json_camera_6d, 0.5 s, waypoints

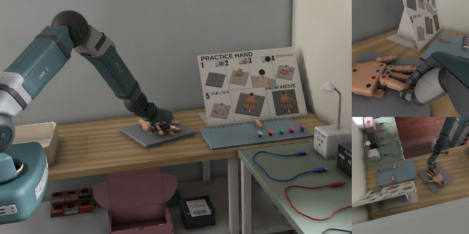R -60 47 1579, -14 63 77, 94 -17 31, 4, tips 16 34 124, 15 60 125, 7 45 63. Base. Camera 591, -6 -94 -32
{"arm": {"position": [-0.060, 0.047, 1.579], "rotation": [-0.324, -0.760, 0.563, 0.936, -0.170, 0.309], "gripper": 0.004, "thumb": [0.016, 0.034, 0.124], "index": [0.015, 0.060, 0.125], "middle": [0.007, 0.045, 0.063]}, "base": [0.000, 0.000, 0.000]}

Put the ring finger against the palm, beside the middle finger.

{"arm": {"position": [-0.060, 0.054, 1.581], "rotation": [-0.323, -0.760, 0.564, 0.936, -0.170, 0.308], "gripper": 0.000, "thumb": [0.018, 0.045, 0.120], "index": [0.017, 0.049, 0.122], "middle": [0.007, 0.045, 0.063]}, "base": [0.000, 0.000, 0.000]}
